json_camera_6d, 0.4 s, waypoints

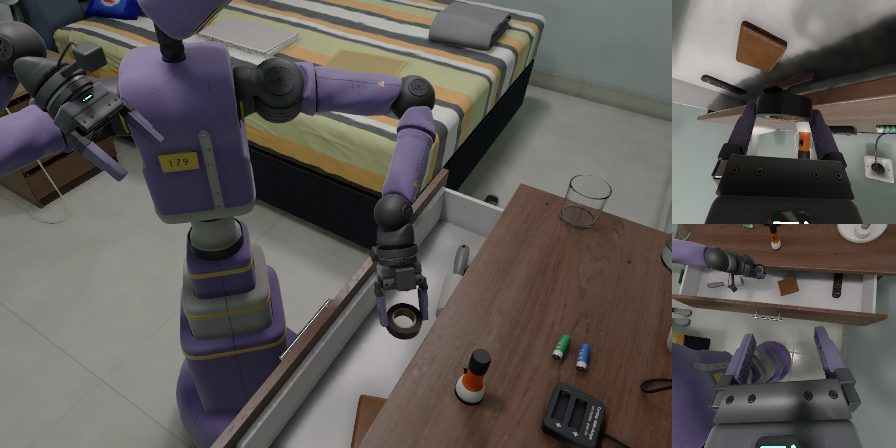R -258 -91 647, 70 66 26, -34 64 -69, 68. L 116 158 861, 11 99 10, 98 -13 14, 61. Camera 873, 0 -74 -68
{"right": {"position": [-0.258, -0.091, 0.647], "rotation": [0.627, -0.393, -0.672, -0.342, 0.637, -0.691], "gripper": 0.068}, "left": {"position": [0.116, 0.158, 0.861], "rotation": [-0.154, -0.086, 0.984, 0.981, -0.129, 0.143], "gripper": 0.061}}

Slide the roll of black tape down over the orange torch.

{"right": {"position": [-0.258, -0.091, 0.647], "rotation": [0.627, -0.394, -0.672, -0.342, 0.636, -0.692], "gripper": 0.068}, "left": {"position": [0.186, 0.134, 0.719], "rotation": [-0.280, -0.010, 0.960, 0.933, -0.238, 0.269], "gripper": 0.051}}
